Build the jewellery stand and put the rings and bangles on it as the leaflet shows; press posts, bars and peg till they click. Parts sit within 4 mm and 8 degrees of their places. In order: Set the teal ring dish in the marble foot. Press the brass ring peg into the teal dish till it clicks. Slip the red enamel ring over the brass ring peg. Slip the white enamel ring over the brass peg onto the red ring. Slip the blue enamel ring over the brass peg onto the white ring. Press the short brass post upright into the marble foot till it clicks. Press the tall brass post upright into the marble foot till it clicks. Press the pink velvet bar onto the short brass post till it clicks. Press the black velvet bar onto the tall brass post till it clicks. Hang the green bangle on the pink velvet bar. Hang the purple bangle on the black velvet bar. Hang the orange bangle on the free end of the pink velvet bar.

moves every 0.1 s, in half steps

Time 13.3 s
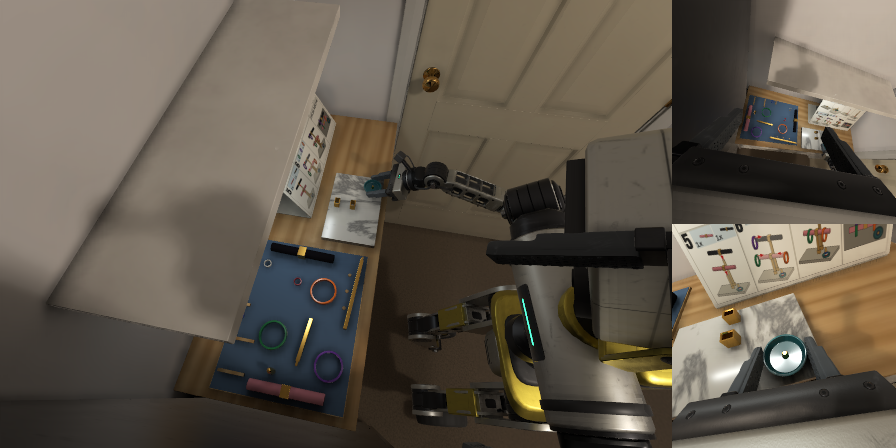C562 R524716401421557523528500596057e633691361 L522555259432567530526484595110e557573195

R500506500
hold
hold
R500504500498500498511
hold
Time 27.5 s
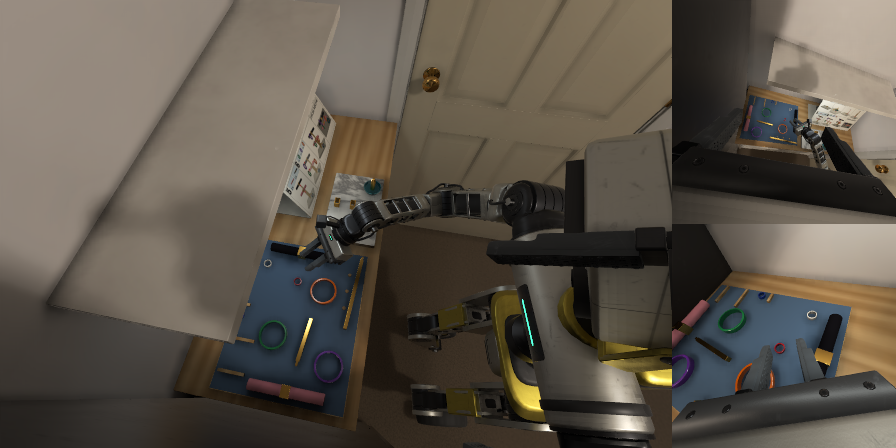C562 R474703328428562469461501592034e577695373 L522555258432567530526484595110e557573195

R447554441498480498500
R464558465498488500500
R482540484
R495516493
hold
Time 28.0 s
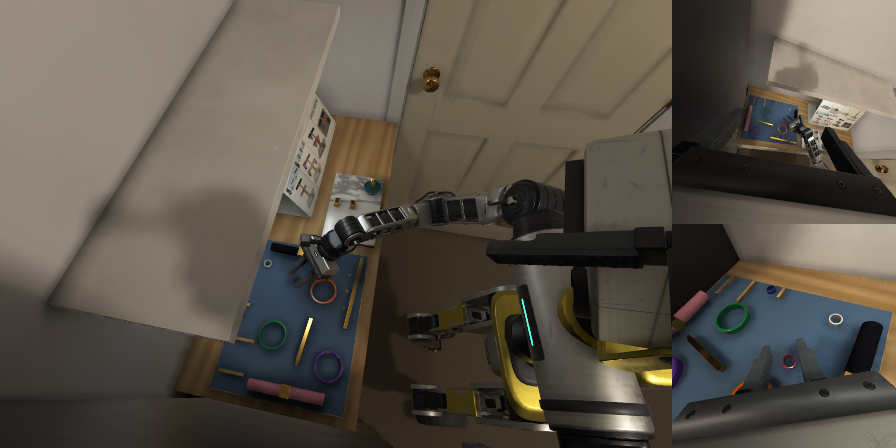C562 R467712321431562464455501589034e570696368 L522555259432567530526484595110e557573195

hold
R502518502
R502536502502498500500
R502538502
R500526502500500502500
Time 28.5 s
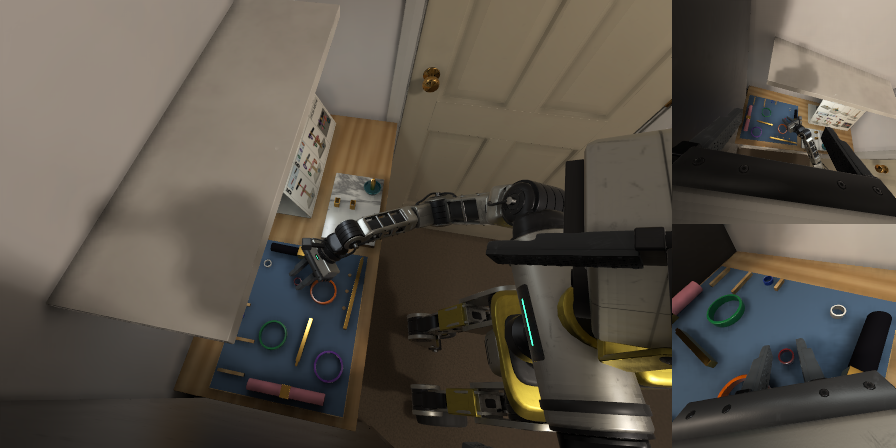C562 R467718322431562463454501589034e571697367 L521555259432567530526484595110e557573195

R500514500
hold
hold
R502500500500500498481
hold
R500498500500500500500
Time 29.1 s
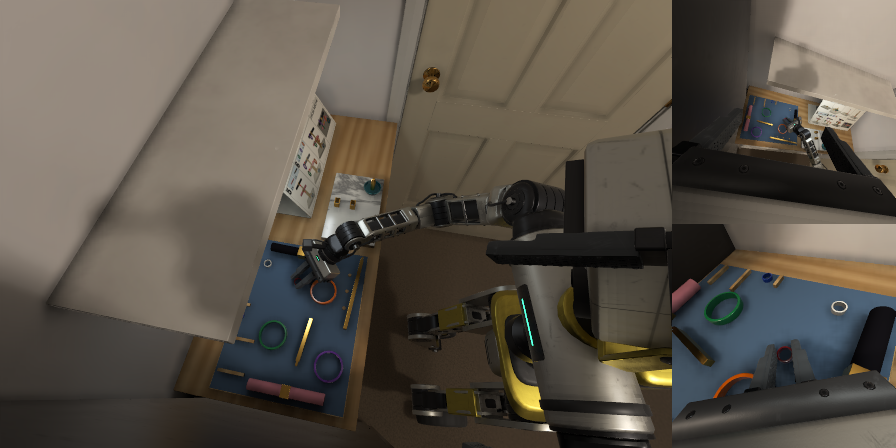C562 R467719322431562463454501589021e572697367 L522555259432567530526484595110e557573195

hold
hold
R500500500500500500493
R500502500500500500504
hold
R500500500
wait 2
R507472509
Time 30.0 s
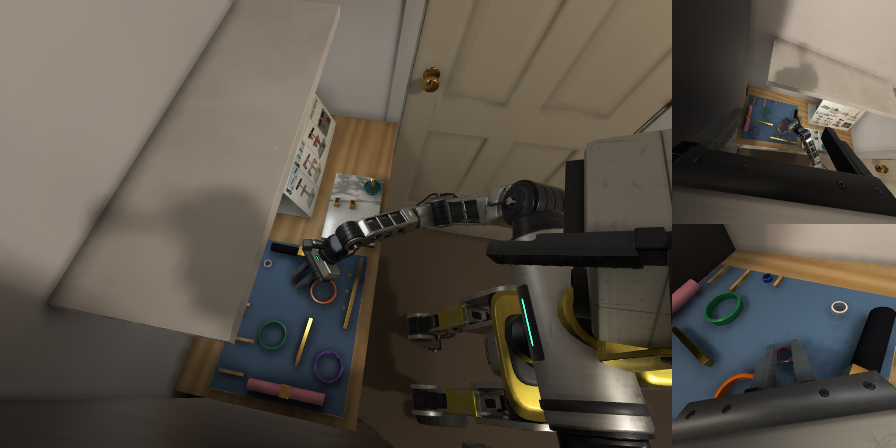C562 R467719322430562463454501589021e572697367 L522555259432567530526484595110e557573195

R516446520
R535444546500498498500
R550460570
R560470584500496500500
R562476584
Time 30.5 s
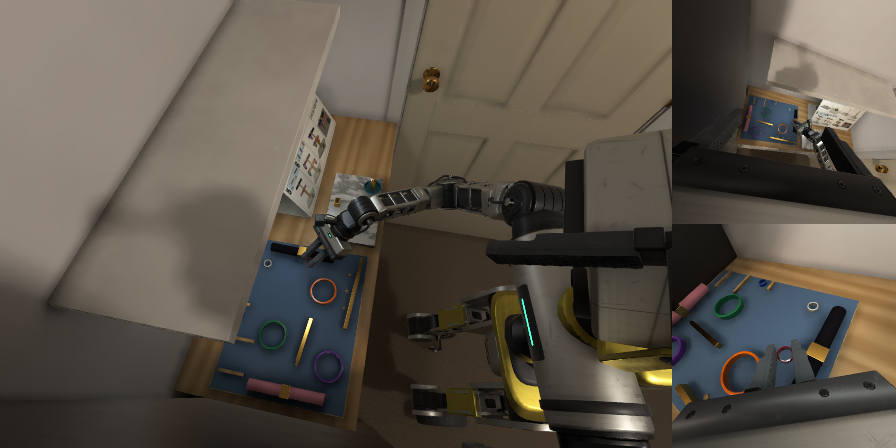C562 R477708335431562463453501588021e581691380 L521555259432567530526484595110e557573195

R562480586e577452560
R562482586500498500500e578448552
R562482586e579442546
R562482584500496500500e576444535
R562484586e574458519
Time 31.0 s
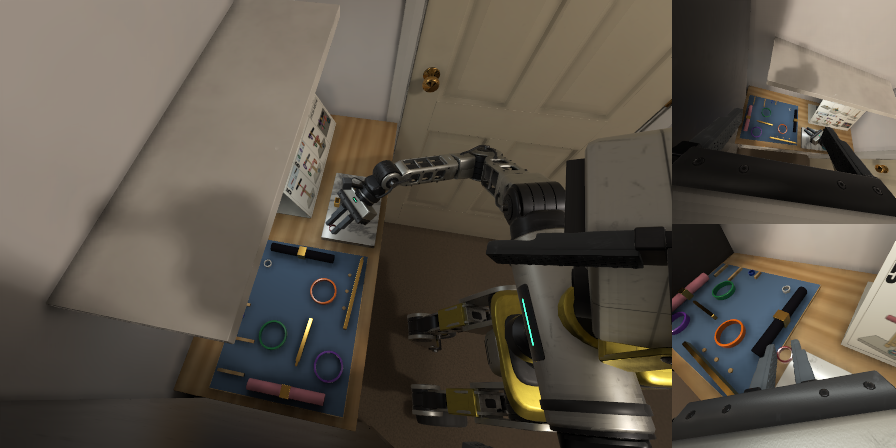C562 R494702358432562461451501587021e602677394 L522555259432567530526484595110e557573195

R562484588500498500500e572476503
R562486588e566492488
R564488588500498500500 L500500500
R564490588
R564490588500498498500
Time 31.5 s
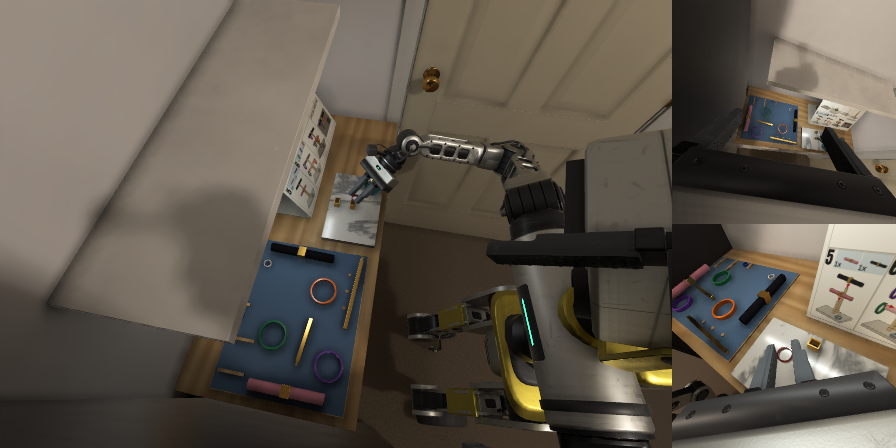C562 R511698381433562459449501586021e618674391 L522555259432567530526484595110e557573195

R564492588500498498500
R562498586
R548516566
R531532542498498500500
R516526520
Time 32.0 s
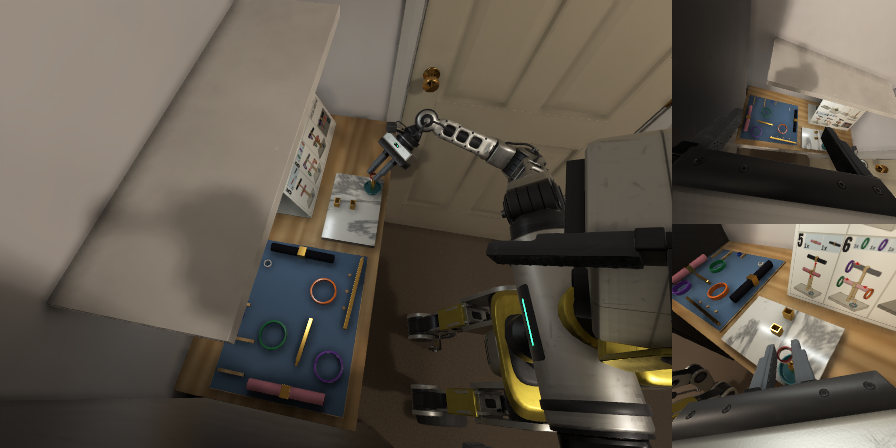C562 R524699399434562458447501585021e624674389 L522555258432567530526484595110e557573195

hold
hold
R500502500
hold
hold
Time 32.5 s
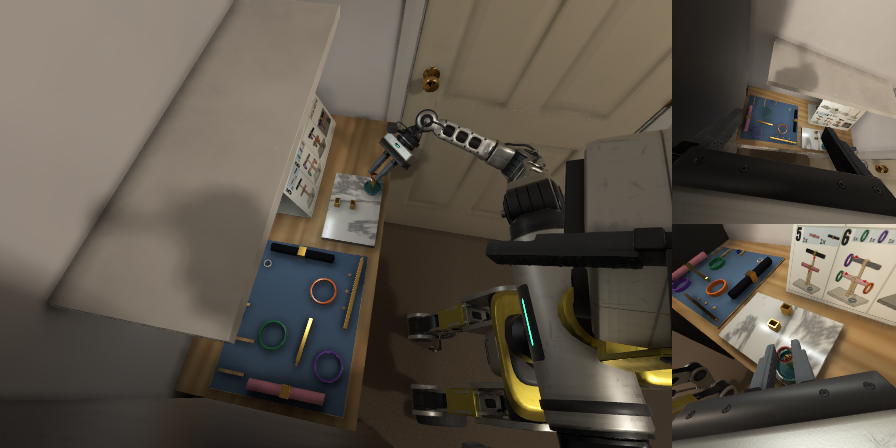C562 R525701400434562458447501585021e624675388 L521555259432567530526484595110e557573195

R498508500
R498518500
R498532500
R500542500
R500546500
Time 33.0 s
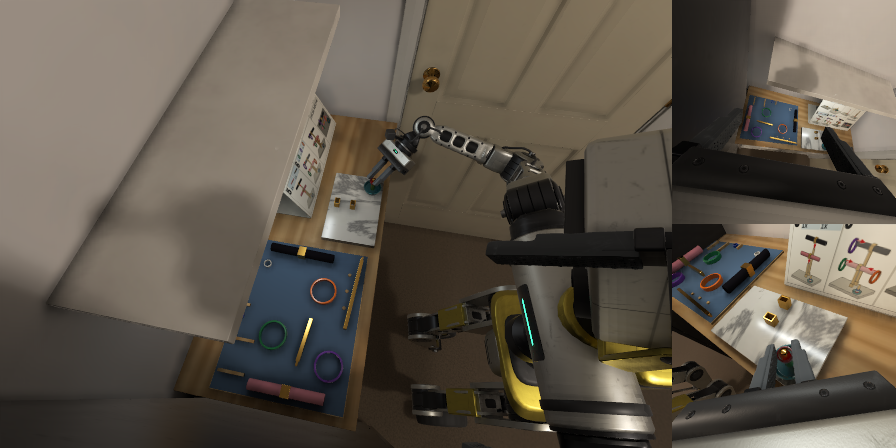C562 R524708400434562458447501585021e623676387 L521555258432567530526484595110e557573195

R500544500
R500538500
R500528500
R500514500
hold
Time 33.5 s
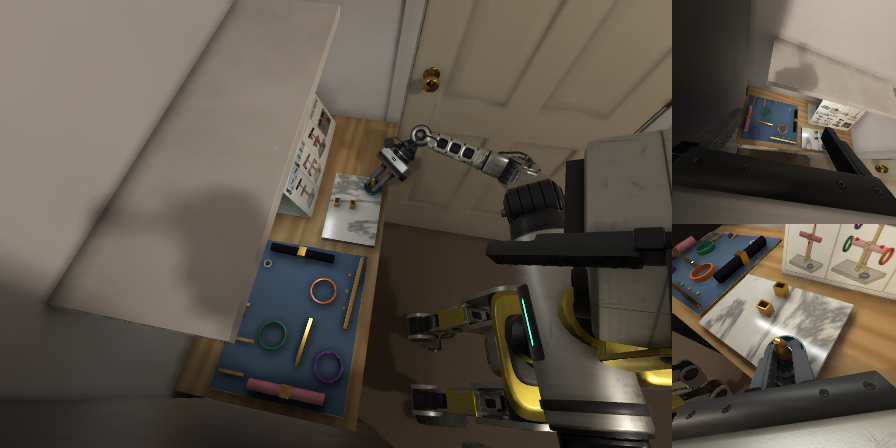C562 R524715400434562458447501585021e622679386 L521555259432567530526484595110e557573195

hold
hold
R500500500502500500510
R500500500502500500508
hold
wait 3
